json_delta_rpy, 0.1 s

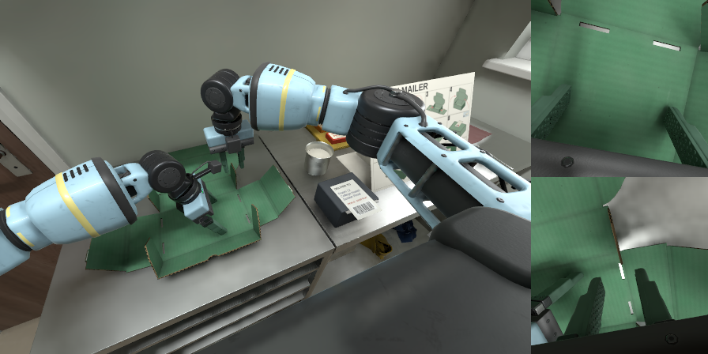R 576 -109 1009, 1 0 -100, 1 -100 0, 34. L 500 -29 917, 1 -37 -93, -100 -1 0, 100. Base. Head -22 45. Camera 144 -30 1393, 66 -27 -71, -38 -93 0

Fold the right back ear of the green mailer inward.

{"right": {"position": {"x": 17.2, "y": -0.4, "z": -3.7}, "rotation": {"roll": 0.1, "pitch": 0.7, "yaw": 0.0}}}
